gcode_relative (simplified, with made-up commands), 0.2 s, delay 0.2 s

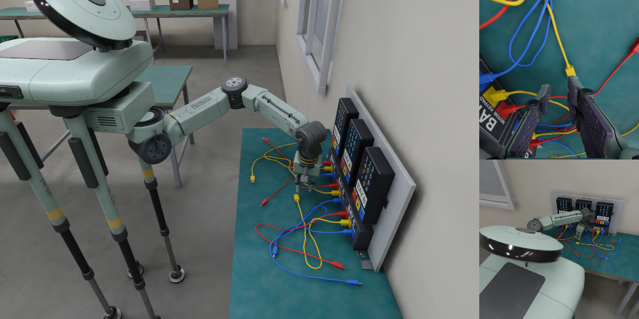R 751 51 72, 3 21 -98, -99 13 0, 26. Base. Camera 673 -767 777, -15 79 -59, 99 17 -2

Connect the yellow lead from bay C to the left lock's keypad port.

G91 G1 X-2.4 Y-1.8 Z-4.7 A0.2 B-0.3 C3.4 S25.9
